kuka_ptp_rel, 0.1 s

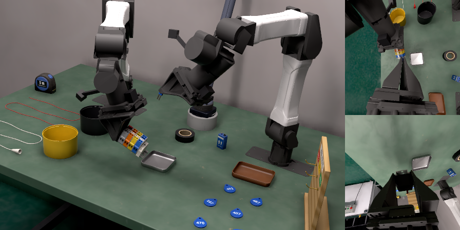R joints 33 31 66 77 69 -63, 396 -56 111, -11 35 -93, -99 -14 7, 41. L joints 24 -2 94 61 61 107, 342 45 250, 18 -61 -77, -94 13 -32, 3. Camera 1333 637 740, -78 -44 -44, -52 85 8

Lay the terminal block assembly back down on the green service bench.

R: PTP_REL {A1 -1.44, A2 0.16, A3 0.51, A4 -0.34, A5 -3.23, A6 -4.49}
R: GRIP(31.4)
L: PTP_REL {A1 2.99, A2 -1.01, A3 3.03, A4 -1.96, A5 4.06, A6 0.04}
L: GRIP(0.0)
